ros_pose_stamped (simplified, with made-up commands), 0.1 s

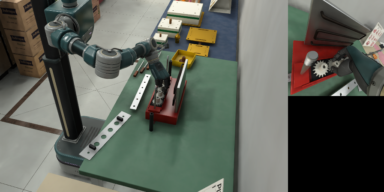R 543 -76 73, 2 0 -100, 77 -64 2, 16, tips 16 30 125, 24 60 125, 7 62 125, -10 42 56, -22 42 51. Base. Camera 733 -1131 918, -20 74 -65, 96 27 1
pose: {position: {x: 0.5428, y: -0.0761, z: 0.0730}, orientation: {x: 0.905, y: 0.426, z: 0.011, w: 0.006}}
gripper: {position: 0.0157}
thumb: {thumb_x: 0.0162, thumb_y: 0.0303, thumb_z: 0.1245}
index: {index_x: 0.0239, index_y: 0.0599, index_z: 0.1252}
middle: {middle_x: 0.0071, middle_y: 0.0622, middle_z: 0.1253}
ring: {ring_x: -0.0103, ring_y: 0.0419, ring_z: 0.0563}
little: {little_x: -0.0218, little_y: 0.0415, little_z: 0.0512}
base: {forward: 0.0000, left: 0.0000, turn_left: 0.000}

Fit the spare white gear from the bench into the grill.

pose: {position: {x: 0.5422, y: -0.0764, z: 0.0718}, orientation: {x: 0.904, y: 0.428, z: 0.010, w: 0.006}}
gripper: {position: 0.0291}
thumb: {thumb_x: 0.0152, thumb_y: 0.0213, thumb_z: 0.1245}
index: {index_x: 0.0239, index_y: 0.0699, index_z: 0.1252}
middle: {middle_x: 0.0071, middle_y: 0.0702, middle_z: 0.1253}
ring: {ring_x: -0.0103, ring_y: 0.0409, ring_z: 0.0603}
little: {little_x: -0.0213, little_y: 0.0410, little_z: 0.0518}
